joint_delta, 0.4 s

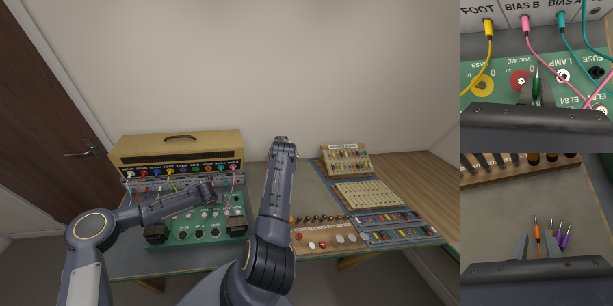R joints 52 57 -16 44 -8 99 164, 277 -625 65, -46 41 -79, 66 75 0, 28. L joints -20 85 54 82 -98 60 58, 412 -267 70, 29 -30 -91, -72 -69 0, 13. Torso joints 557. Base. Head -40 41. Camera 38 -58 759, 58 -48 -66, -64 -77 0

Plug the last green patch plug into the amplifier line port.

R500501500500500499500500 L517447541513542548485487
